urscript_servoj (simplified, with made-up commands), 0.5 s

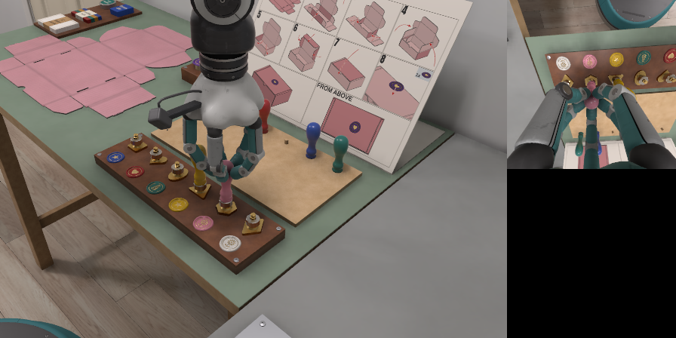R joints 29 38 104 0 39 -75, 517 -255 100, -1 1 -100, 70 71 0, 17, tips 0 -16 145, 15 -5 146, 9 14 146, -10 13 145, -16 -5 145. Torso joints 726. Camera 248 -753 527, 43 67 -61, 85 -53 1
servoj([0.5094, 0.6666, 1.8153, 0.0010, 0.6735, -1.3023])
rq_move(228)
set_thumb([0.000, -0.016, 0.145])
set_index([0.015, -0.005, 0.146])
set_middle([0.009, 0.014, 0.146])
set_ring([-0.010, 0.013, 0.145])
set_little([-0.016, -0.005, 0.145])
set_torso([0.726])

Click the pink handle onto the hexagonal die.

servoj([0.5102, 0.6602, 1.8193, 0.0027, 0.6791, -1.3044])
rq_move(202)
set_thumb([0.000, 0.017, 0.118])
set_index([-0.028, 0.009, 0.102])
set_middle([-0.017, -0.023, 0.102])
set_ring([0.016, -0.023, 0.102])
set_little([0.025, 0.008, 0.104])
set_torso([0.725])
